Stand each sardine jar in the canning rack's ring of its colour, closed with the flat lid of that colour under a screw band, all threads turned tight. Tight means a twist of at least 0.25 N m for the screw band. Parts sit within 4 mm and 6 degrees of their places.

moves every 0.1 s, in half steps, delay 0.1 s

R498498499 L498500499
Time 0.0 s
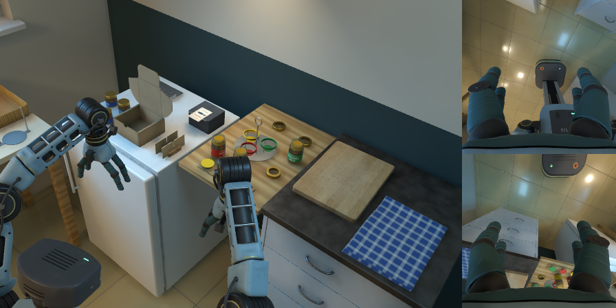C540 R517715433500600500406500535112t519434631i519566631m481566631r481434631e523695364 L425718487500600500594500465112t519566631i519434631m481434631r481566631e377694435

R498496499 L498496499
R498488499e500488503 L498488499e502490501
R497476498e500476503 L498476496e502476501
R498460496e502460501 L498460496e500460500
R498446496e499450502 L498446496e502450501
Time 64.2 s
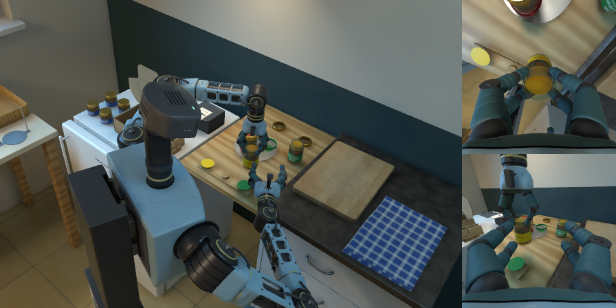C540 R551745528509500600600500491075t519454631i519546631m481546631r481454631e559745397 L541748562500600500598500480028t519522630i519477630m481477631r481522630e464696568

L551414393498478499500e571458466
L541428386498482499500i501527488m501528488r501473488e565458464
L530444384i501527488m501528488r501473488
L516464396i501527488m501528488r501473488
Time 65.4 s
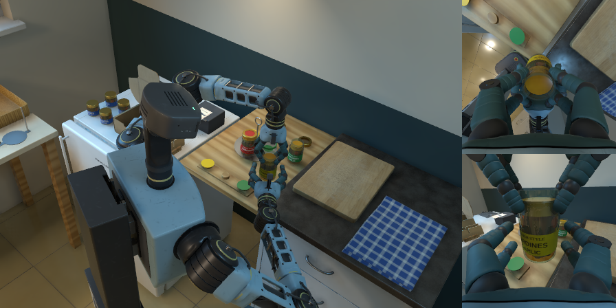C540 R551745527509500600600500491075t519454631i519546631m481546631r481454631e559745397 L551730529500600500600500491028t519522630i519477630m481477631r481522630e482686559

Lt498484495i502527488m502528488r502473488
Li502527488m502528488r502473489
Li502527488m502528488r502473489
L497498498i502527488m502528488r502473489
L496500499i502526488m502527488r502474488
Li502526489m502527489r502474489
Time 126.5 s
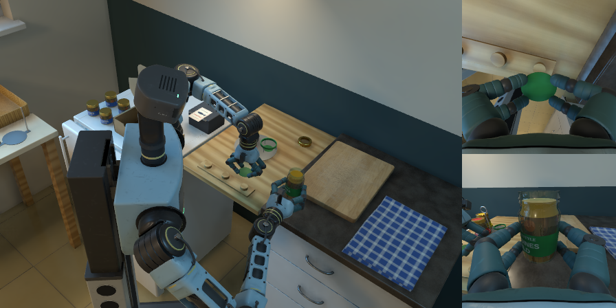C540 R570745508552500586586500448049t518468630i519534631m481534631r481468631e523746386 L534763546501600500590499457028t519522609i519478609m481478609r481522609e476700596

L537354461502504501500
L555370441502510501500
L576396419502514501500
L592418401500516500500
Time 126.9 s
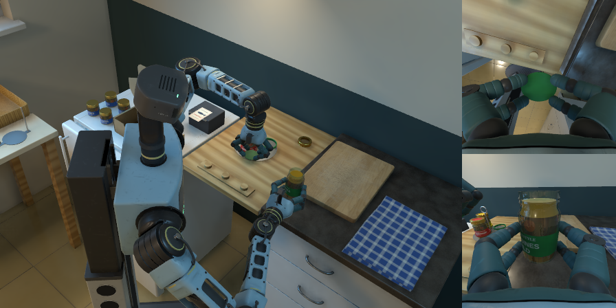C540 R570745508552500586586500448049t518468630i519534631m481534631r481468631e523746386 L539740542500600500590500456028t519522609i519478609m481478609r481522609e483691593

L603440390500514500500
L610456385498512499500
L610468385
L603478390e602468392
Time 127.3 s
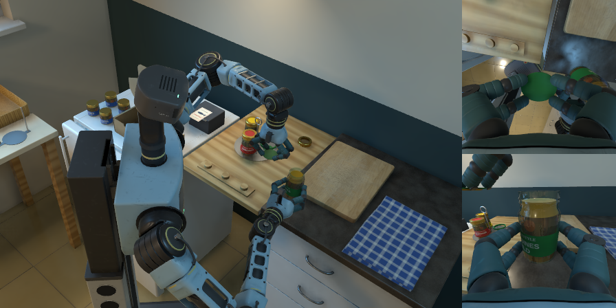C540 R570745508552500586585500448049t518468630i519534631m481534631r481468631e523746386 L554729527499600501586501449028t519522609i519478609m481478609r481522609e502680582

Rt501540482i499443462m499443462r499555465 L585492407
L565506427
L541518453
L521524476
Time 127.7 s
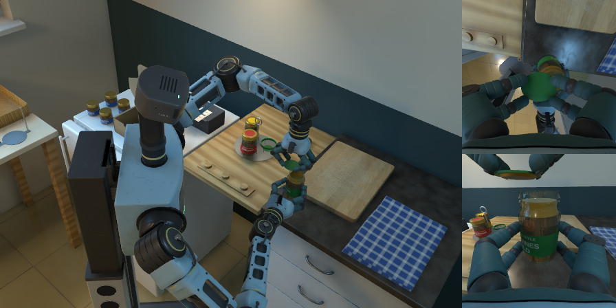C540 R570745508552500586586500448049t519468630i519534631m481533631r481468631e523746386 L568727512499600500585501448028t519522609i519478609m481478609r481522609e515676567

hold
L502510497
hold
hold
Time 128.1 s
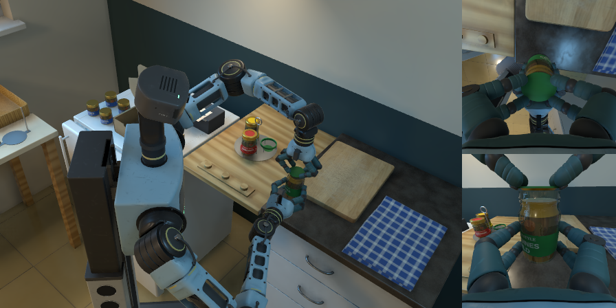C540 R570745508552500586586500448049t519468630i519534631m481533631r481468631e523746386 L571730509500600500585500448028t519522609i519478609m481478609r481522609e518677564

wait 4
L496500499
L496500502
hold
hold
hold
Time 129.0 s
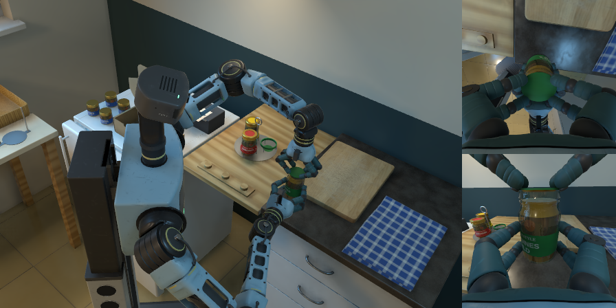C540 R570745508552500586586500448049t519468630i519534631m481533631r481468631e523746386 L571730509500600500585500448028t519522609i519478609m481478609r481522609e518678564

hold
Lt500498501i500503501m500503501r500498501
Lt500506511i500493512m500493512r500507512
Lt500523520i500475522m500475522r500525522
Lt500540520i500463520m500462520r500538520
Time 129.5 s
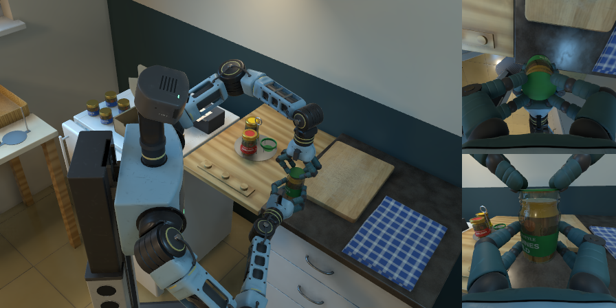C540 R571746507552500585585500448049t519468630i519534631m481533631r481468631e523746386 L571730509500600500585500448031t519523614i519475615m481475615r481524614e518678564

Rt499540481i500442464m500443464r500556464 Lt500538513i500467512m500467512r500536514
Lr500521504
hold
Lt500504499i500493499m500493499r500506499
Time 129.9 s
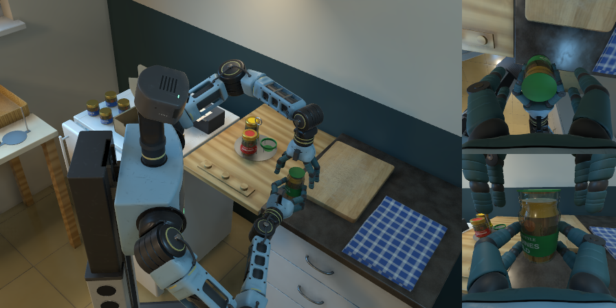C540 R570745508552500586586500448049t518468630i519534631m481534631r481468631e523746386 L571731509500600500585500448107t518563631i519440632m481439632r481561632e518678564

Lt500503500r500505499
B503503501
Lm500499500 B511510505
B523521510
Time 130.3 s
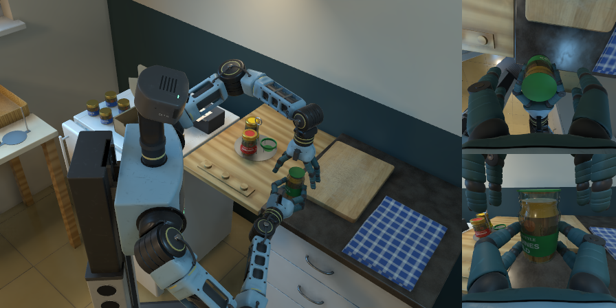C540 R571745508552500586586500448049t518468630i519534631m481534631r481468631e523746387 L571730509500600500586500448112t518566631i519434631m481434631r481566631e518678565

L502504507 B533531515
R506502512 B540538518
B542539519
B539536517
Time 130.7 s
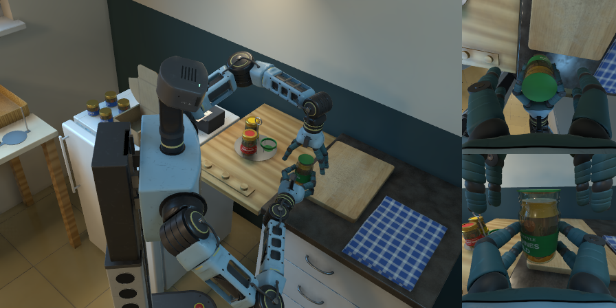C540 R582745528548500588588500452049t518468630i519534631m481534631r481468631e537746402 L583731529500600500588500452112t518566631i519434631m481434631r481566631e525678579

B532530514
B522520510
B510509505
hold
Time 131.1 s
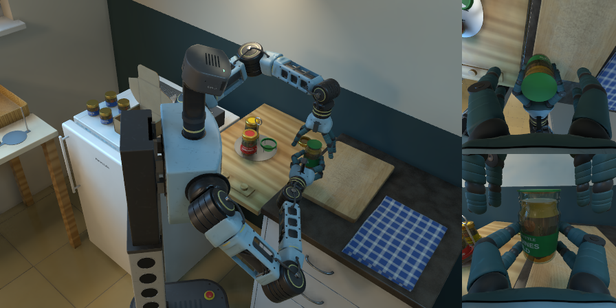C540 R591745546544500590590500456049t518468630i519534631m481534631r481468631e552746419 L591731547500600499589500455112t518566631i519434631m481434631r481566631e533677596

hold
hold
hold
hold
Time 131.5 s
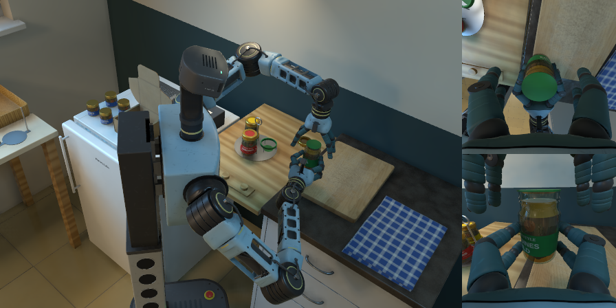C540 R590745544545500590590500455049t518468630i519534631m481534631r481468631e553746420 L590730545500600500589500455112t518566631i519434631m481434631r481566631e533678597

hold
hold
hold
hold
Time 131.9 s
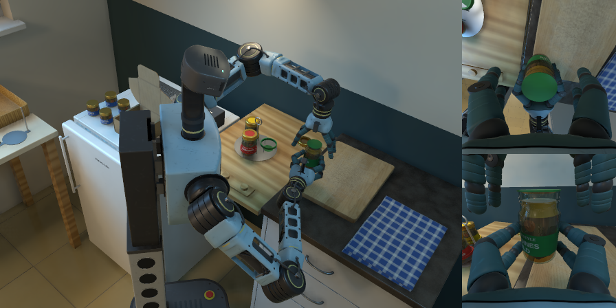C540 R590745545545500590590500455049t518468630i519534631m481534631r481468631e553746420 L591731546500600500589500455112t518566631i519434631m481434631r481566631e533678597

hold
hold
L498482499500498500500t500488500i500512500m500512500r500488500
L497464500500494500500
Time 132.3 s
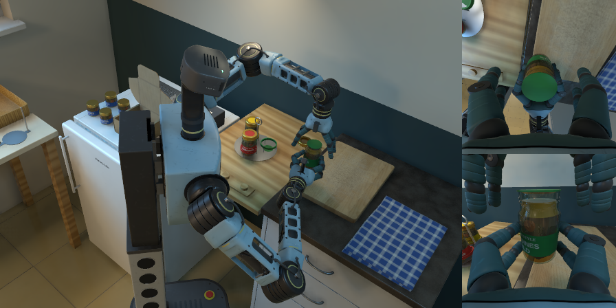C540 R590745545545500590590500455049t518468630i519534631m481534631r481468631e553746420 L591731546500600500589500455112t518566631i519434631m481434631r481566631e533678597

L498444509500484500500t500490500i500512500m500511500r500489500
L499438522500472500500t500490499i500511499m500510499r500489499
L502454547500458500500t500490500i500511500m500511500r500489500
L506480572500448500500t500489500i500511500m500511500r500489500
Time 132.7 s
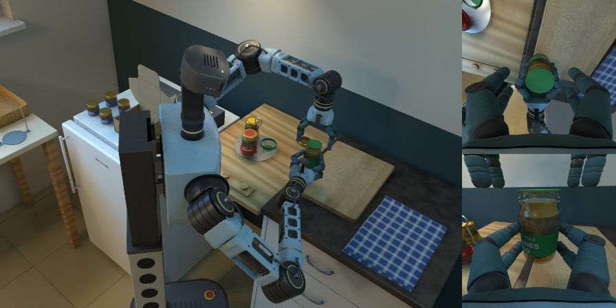C540 R590745545545500590590500455049t518468630i519534631m481534631r481468631e553746420 L591723548500600500593500464084t518550631i519450631m481449631r481551631e532675597

L511516601500432500500t500499500i500503500m500503500r500497500
L514546624502420501500t500496500i500508500m500508500r500492500
L516568638502410501500t500500499i500501500m500501500r500499500
L516580645503404500500t500496500i500506500m500506500r500494500e469534544
